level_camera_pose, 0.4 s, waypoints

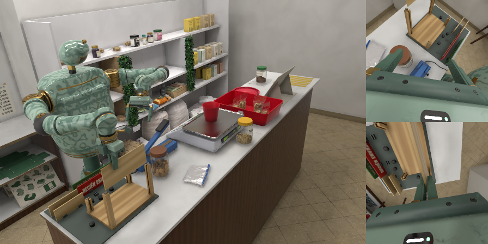R -313 653 955, 0 100 -1, 79 -1 -61, 4. L -270 635 1347, -14 72 -68, -98 0 19, 110. Base. Camera 942, -2 44 90, 100 5 0
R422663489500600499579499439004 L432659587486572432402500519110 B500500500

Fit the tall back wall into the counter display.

R423667488500600500579500439000 L433659587
